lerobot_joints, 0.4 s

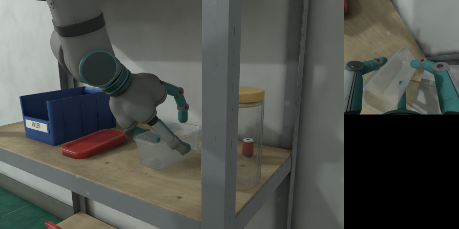R joints -17 38 53 67 -136 30 -140, 712 161 72, 73 -14 -67, 17 -91 37, 76, tips 0 -54 179, 32 19 175, -44 28 179. Camera 184 -218 265, 79 57 -23, 58 -81 -2
{"j1.pos": -16.8, "j2.pos": 38.1, "j3.pos": 53.0, "j4.pos": 67.2, "j5.pos": -136.4, "j6.pos": 29.7, "j7.pos": -140.4, "grip.pos": 41, "thumb_x.pos": 0.0, "thumb_y.pos": -53.5, "thumb_z.pos": 178.7, "index_x.pos": 31.9, "index_y.pos": 18.7, "index_z.pos": 175.2, "middle_x.pos": -44.3, "middle_y.pos": 27.6, "middle_z.pos": 178.9}

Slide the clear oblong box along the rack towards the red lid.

{"j1.pos": -18.3, "j2.pos": 33.3, "j3.pos": 57.5, "j4.pos": 71.7, "j5.pos": -142.1, "j6.pos": 32.4, "j7.pos": -134.5, "grip.pos": 33, "thumb_x.pos": 0.0, "thumb_y.pos": -44.6, "thumb_z.pos": 176.7, "index_x.pos": 33.8, "index_y.pos": 19.6, "index_z.pos": 176.1, "middle_x.pos": -35.3, "middle_y.pos": 15.5, "middle_z.pos": 175.9}
